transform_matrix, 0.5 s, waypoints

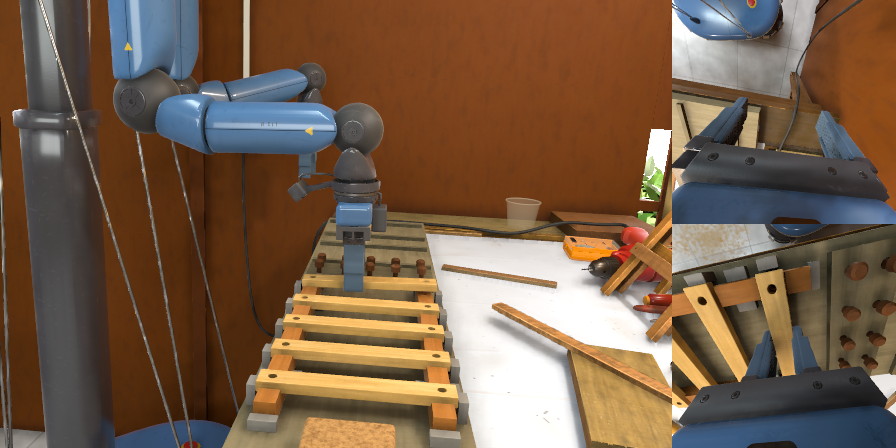R 386 -315 65, 3 -1 -100, 22 98 0, 25. L 364 305 137, 0 -1 -100, 21 98 -1, 94. Base. Camera 241 -1128 349, 13 96 -24, 99 -13 4
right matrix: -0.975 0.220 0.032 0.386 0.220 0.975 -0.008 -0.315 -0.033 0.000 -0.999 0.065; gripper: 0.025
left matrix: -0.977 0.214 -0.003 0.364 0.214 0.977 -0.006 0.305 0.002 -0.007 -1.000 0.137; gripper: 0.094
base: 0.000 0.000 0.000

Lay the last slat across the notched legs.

right matrix: -0.975 0.221 0.010 0.384 0.221 0.975 0.001 -0.315 -0.009 0.004 -1.000 0.058; gripper: 0.000
